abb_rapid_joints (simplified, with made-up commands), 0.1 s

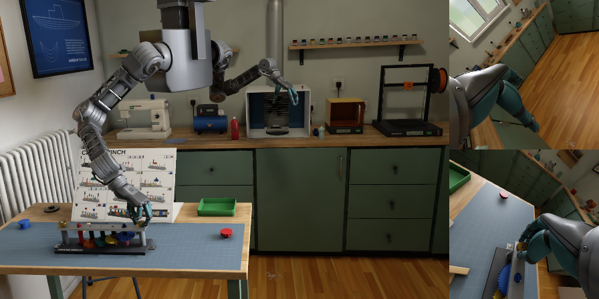R joints -42 33 34 95 77 -49 -54, 270 -565 101, -1 0 -100, 97 23 -1, 19, tips 15 30 124, 24 64 125, 6 64 124, -10 41 58. L joints -39 28 50 144 56 -81 -1, 303 438 354, 0 0 -100, -100 0 0, 96, tips 15 12 123, 21 -106 124, 4 -106 125, -13 -107 122. Torso joints 570. Base. Camera 1162 -1284 660, -57 78 -28, 81 58 -5
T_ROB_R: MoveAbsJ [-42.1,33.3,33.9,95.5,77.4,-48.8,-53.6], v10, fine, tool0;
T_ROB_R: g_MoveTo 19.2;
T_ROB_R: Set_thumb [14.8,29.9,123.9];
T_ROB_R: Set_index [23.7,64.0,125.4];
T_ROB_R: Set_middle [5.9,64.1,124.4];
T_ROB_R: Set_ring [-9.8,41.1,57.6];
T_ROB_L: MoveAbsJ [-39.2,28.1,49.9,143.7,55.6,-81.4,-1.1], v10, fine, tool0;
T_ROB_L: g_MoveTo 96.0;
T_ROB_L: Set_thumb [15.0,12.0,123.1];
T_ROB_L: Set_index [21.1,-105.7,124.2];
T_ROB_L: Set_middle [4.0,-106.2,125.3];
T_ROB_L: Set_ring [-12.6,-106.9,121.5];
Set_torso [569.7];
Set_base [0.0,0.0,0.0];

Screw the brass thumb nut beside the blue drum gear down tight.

T_ROB_R: MoveAbsJ [-41.8,26.3,35.3,101.5,60.3,-44.4,-30.7], v300, fine, tool0;
T_ROB_R: g_MoveTo 4.4;
T_ROB_R: Set_thumb [17.8,46.9,118.9];
T_ROB_R: Set_index [22.7,54.0,122.4];
T_ROB_R: Set_middle [5.9,57.1,122.4];
T_ROB_R: Set_ring [-9.8,41.6,56.3];
T_ROB_L: MoveAbsJ [-39.2,28.1,49.8,143.8,55.6,-81.4,-1.0], v10, fine, tool0;
Set_base [-0.1,-0.1,0.0];
